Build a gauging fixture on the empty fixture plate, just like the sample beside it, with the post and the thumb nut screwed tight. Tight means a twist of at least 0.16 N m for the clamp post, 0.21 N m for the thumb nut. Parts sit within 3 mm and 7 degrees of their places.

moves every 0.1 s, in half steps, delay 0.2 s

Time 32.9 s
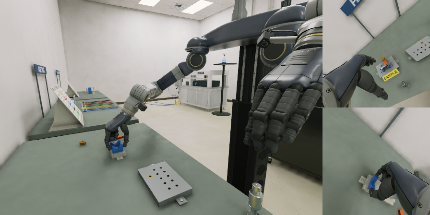C511 R451572402500600500411500454027t515518624i515576625m506544574r490540566l479539560e485525494 L546526315500600500589500546096t515512623i521394624m504394625r487393622l472396602e623530330

Rt500504500i500496500m500500499r500500499l500500499
Rt500509499i500491499m500500497r500500497l500500497
Rt501513498i501488498m500500497
Rm500500497r500500497l501500497
Rt501514497i502486497m500500497r500500497
R502496501m500500497l501501498
R502488501m500500497r500500497l500500498
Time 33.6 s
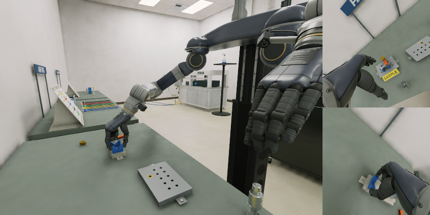C511 R451572402500600500411500454024t515519624i515574625m506544571r490540564l479539557e485525493 L546526315500600500589500546096t515512623i521394624m504394625r487393622l472396602e623530330

R502472501m500500497l500500498
R508456497m500500497r500500497l500500498
R532452474
R556458449m500500497r499501498l500501498e480486447
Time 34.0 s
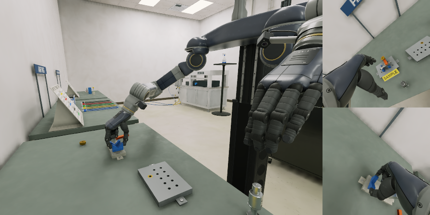C511 R451569402500600500411500454024t515520624i516573625m506544567r491540560l479539554e485524493 L546526315500600500589500546096t515512623i521394624m504394625r487393622l472396602e623530330

R573474434e482490431
R579486428e488496418
R580494426m500501499r500501499l500501499e495500412
R579496428e502498411
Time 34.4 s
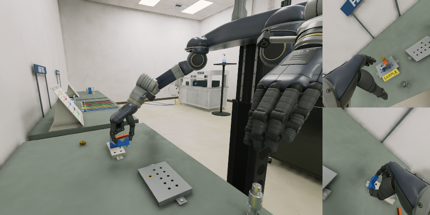C511 R460561394500600500411500454024t515520624i516573625m506544564r490541558l479540552e481521483 L546526315500600500589500546096t515512623i521394624m504394625r487393622l472396602e623530330

R581496428e509498409
R581498428r500501499e516498408
R581502428e522496408
R579504429e528494410
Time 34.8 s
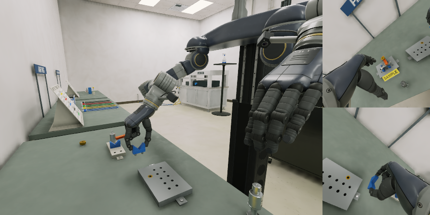C511 R479560375500600500411500454024t515520624i516573625m506545562r490542557l478541551e481521463 L546526314500600500589500546096t515512623i521394624m504394625r487393622l472396602e623530330

R573512434e535496419
R562522445497498501500e536500435
R541532466
R517536489
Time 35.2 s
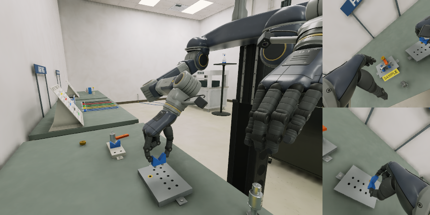C511 R497562359500600501411500454024t515520624i516573625m506545562r490542556l478541551e488520443 L546526314500600500589500546096t515512623i521394624m504394625r487393622l472396602e623530330

R504522500
hold
hold
hold
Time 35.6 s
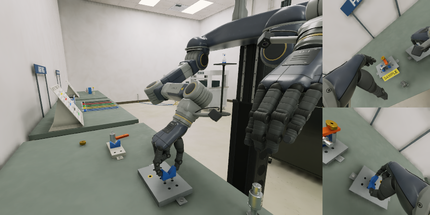C511 R502568354499600500412499453024t515520624i516573625m506545562r490542556l478541551e492522438 L546526315500600500589500546096t515512623i521394624m504394625r487393622l472396602e622530330

R501498503500502500500
R500500504500504500500
R500504504
R501508503
